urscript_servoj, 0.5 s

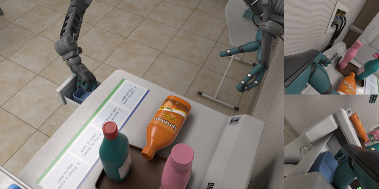R joints 32 27 -43 80 -108 52 100, 592 -92 898, 42 9 -90, -4 100 9, 55, tips 16 -1 125, 15 93 126, 6 45 63, -10 43 55. L joints -10 51 39 126 62 -77 80, 485 441 1238, 51 -62 -60, -66 -72 20, 96, tips 15 12 123, 21 -106 124, 4 -106 125, -13 -107 122. Torso joints 464. Camera 1031 465 1742, -52 -32 -79, -51 86 0
servoj([0.5606, 0.4785, -0.7500, 1.3990, -1.8785, 0.9046, 1.7478]) # right
rq_move(109) # right
set_thumb([0.016, -0.001, 0.125]) # right
set_index([0.015, 0.093, 0.126]) # right
set_middle([0.006, 0.045, 0.063]) # right
set_ring([-0.010, 0.043, 0.055]) # right
servoj([-0.1663, 0.8831, 0.6735, 2.1952, 1.0811, -1.3450, 1.3939]) # left
rq_move(0) # left
set_thumb([0.015, 0.012, 0.123]) # left
set_index([0.021, -0.106, 0.124]) # left
set_middle([0.004, -0.106, 0.125]) # left
set_ring([-0.013, -0.107, 0.122]) # left
set_torso([0.464])

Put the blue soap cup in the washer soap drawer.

servoj([0.5609, 0.4786, -0.7512, 1.3988, -1.8817, 0.9056, 1.7502]) # right
rq_move(61) # right
set_thumb([0.016, -0.014, 0.122]) # right
set_index([0.016, 0.108, 0.123]) # right
set_middle([0.006, 0.043, 0.070]) # right
set_ring([-0.010, 0.042, 0.061]) # right
